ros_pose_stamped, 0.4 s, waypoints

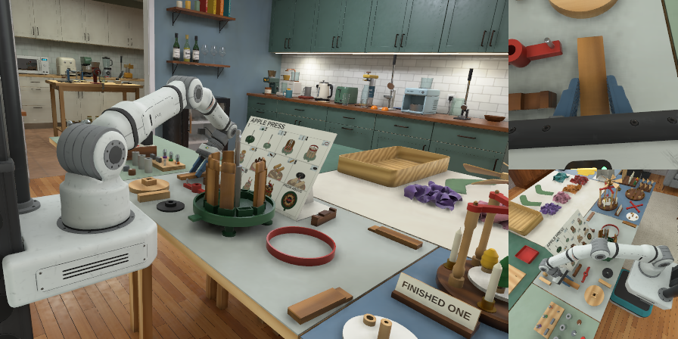R 536 367 32, -64 -2 -76, -2 100 -1, 35. Base. Camera -151 -797 428, 63 73 -26, 77 -63 7
pose: {position: {x: 0.5365, y: 0.3673, z: 0.0322}, orientation: {x: 0.006, y: -0.939, z: 0.006, w: 0.343}}
gripper: {position: 0.0348}
base: {forward: 0.0000, left: 0.0000, turn_left: 0.000}

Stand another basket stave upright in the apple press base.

pose: {position: {x: 0.5278, y: 0.3314, z: 0.0872}, orientation: {x: -0.116, y: -0.947, z: 0.167, w: 0.250}}
gripper: {position: 0.0249}
base: {forward: 0.0003, left: 0.0000, turn_left: 0.000}
